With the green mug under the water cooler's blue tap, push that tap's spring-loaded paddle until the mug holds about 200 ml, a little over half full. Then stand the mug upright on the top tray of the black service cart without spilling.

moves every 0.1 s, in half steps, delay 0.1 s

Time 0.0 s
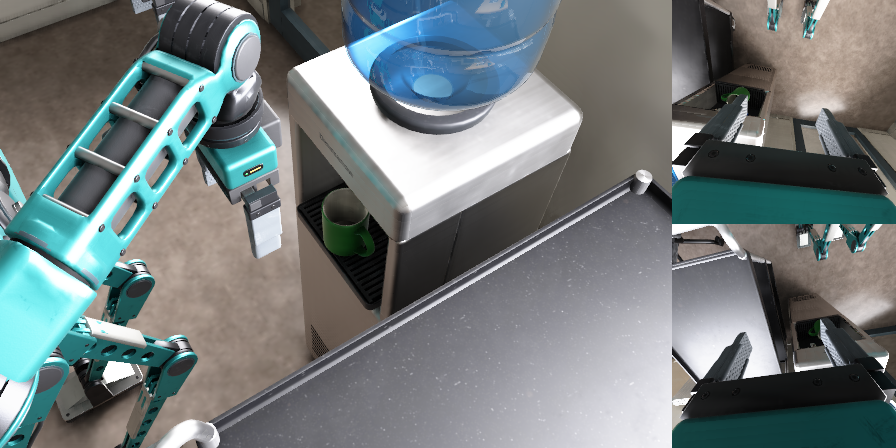C556 R479647350500600500448500585094e441607289 L446655429500600500447500585094e401613486

hold
R500496500 L500496500
R500484500e500484500 L500484500e500484500
R500470500e500468500 L500470500e500468500
R500458500e500460500 L500458500e500460500
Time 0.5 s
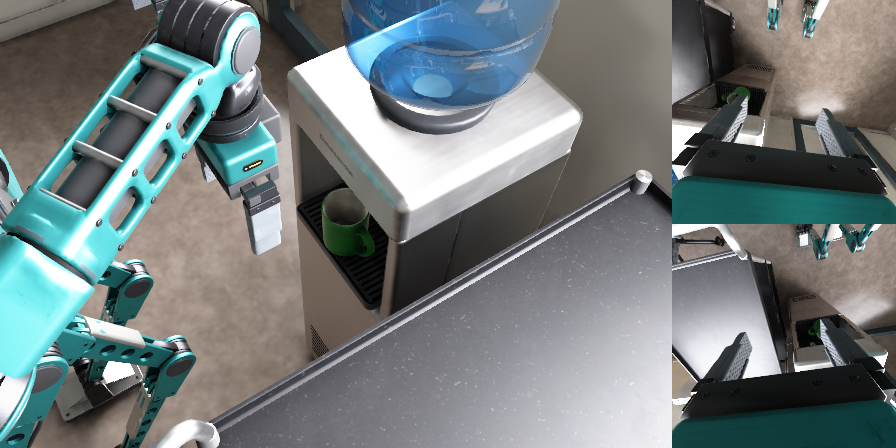C556 R479643350500600500448500585094e441604289 L446651429500600500448500585094e401610486

R500450500e498456502 L500450500e500456498
R500450500e498456502 L500450500e500456498
R500458500e500458500 L500458500e500460500
R500464500e500460500 L500462500e500460500
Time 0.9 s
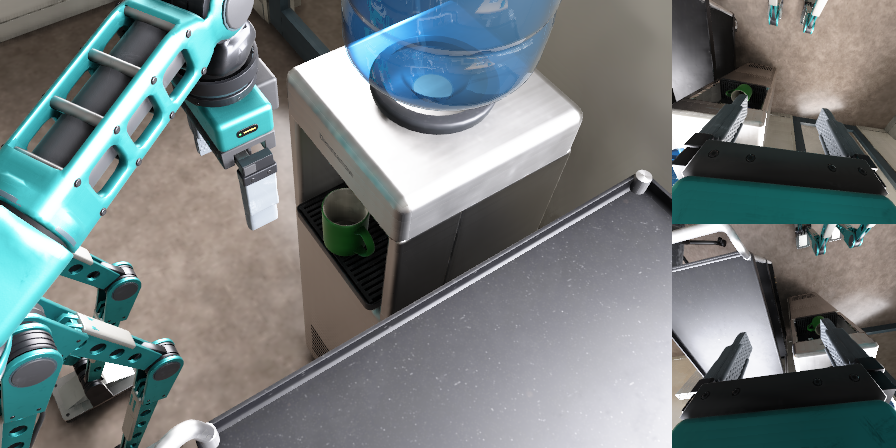C556 R479631350500600500448500585094e441594289 L446640429500600500448500585094e401600486

R500462500e500460500 L500462500e500460500
R500460500e500460500 L500460500e500460500
R500462500e500462500 L500462500e500462500
R500464500e500464500 L500464500e500464500
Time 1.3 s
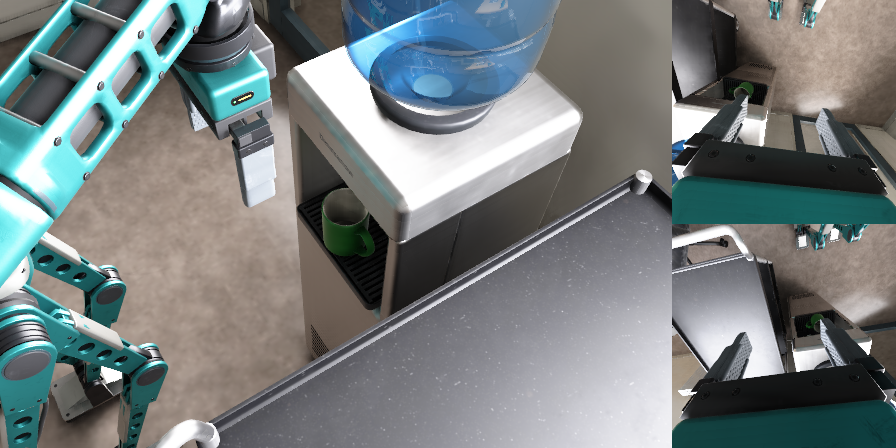C556 R479623350500600500448500585094e441585289 L446632429500600500448500585094e401591486

R500466500e500464500 L500466500e500464500
R500474500e502468498 L500474500e500466502
R500486500e503480495 L500488500e501480504
hold
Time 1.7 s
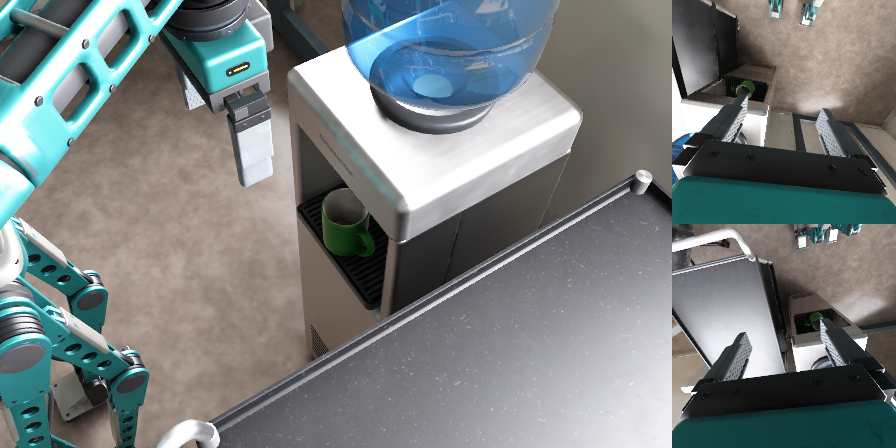C556 R479618350500600500448500585094e441578289 L446627429500600500448500585094e401585486

hold
R500500500
hold
hold
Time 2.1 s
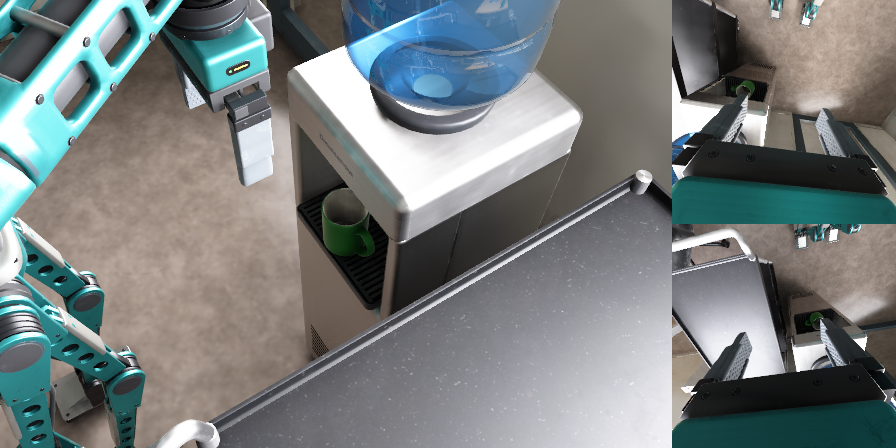C556 R479618350500600500448500585094e441579289 L446627429500600500447500585094e401585486

R500502500500506500500
R500506502500514500500
R501512504500522500500
R501518504502532500500
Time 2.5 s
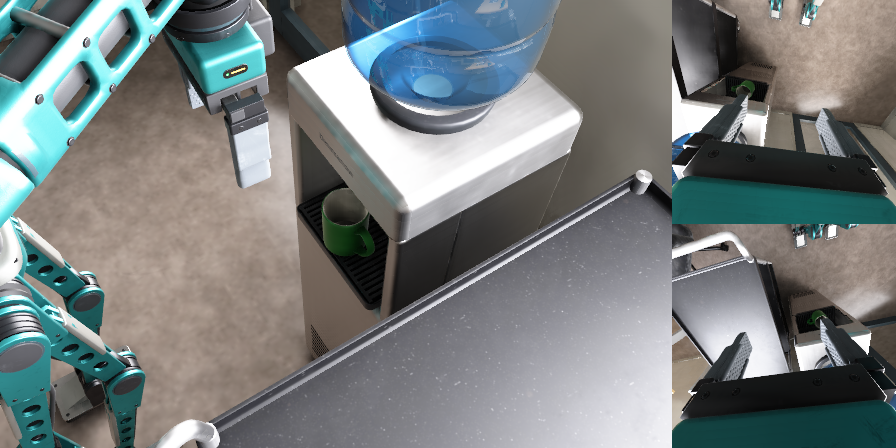C556 R479619351500600500457500590094e441578289 L446627429500600500448500585094e401585486

R499526504502542500500
R499534504504552501500
R500542508507562503500e489496496
R498548511510568506500e487496497
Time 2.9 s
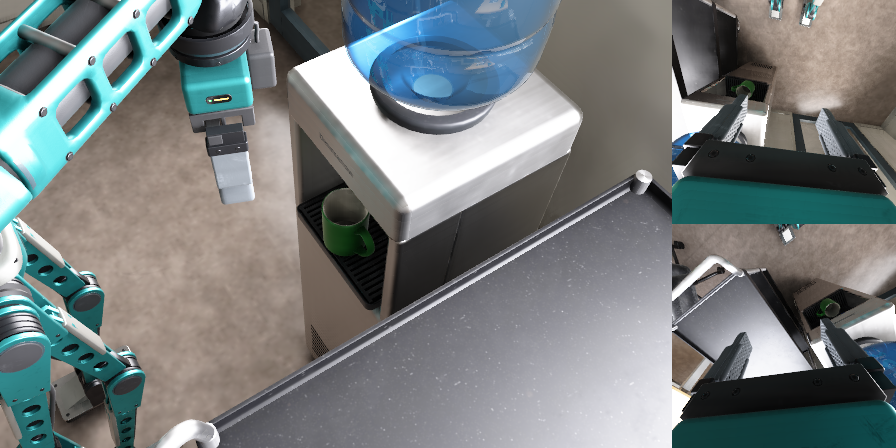C556 R479628352500600504502496600094e439578288 L446627429500600500448500585094e401585486

R495554513514570509500e490506492
R493560516517570513500e493514487
R492564520522568518500e497518484
R489564527525566523500
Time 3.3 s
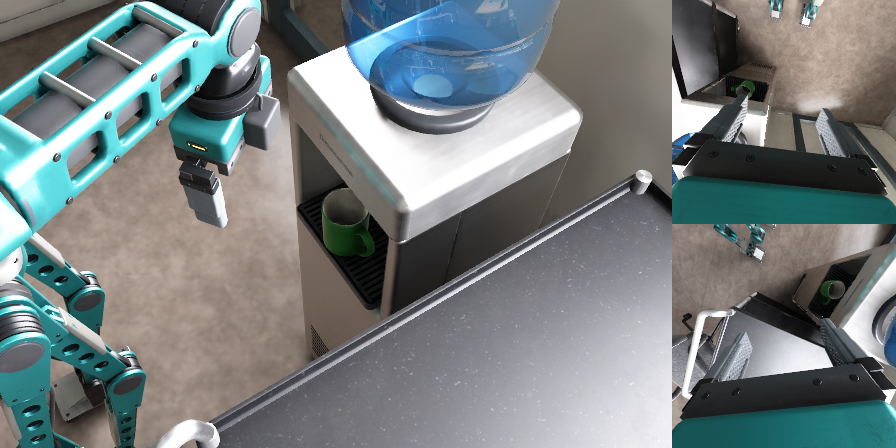C556 R477642357494598521554485583094e438580286 L446626429500600500448500585094e401585486

R487566534530562526500
R486568540537556529500
R486568550543550529500
R488566558548546531500
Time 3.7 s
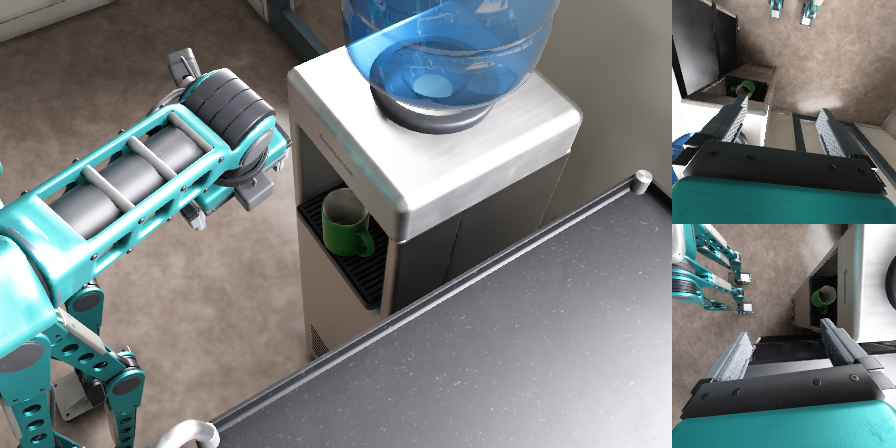C556 R474658367488584553586482548094e439589281 L446627429500600500448500585094e401585486

R490572566553540525500
R493580571557536518500
R494584565547530508500
R491584551531522499500
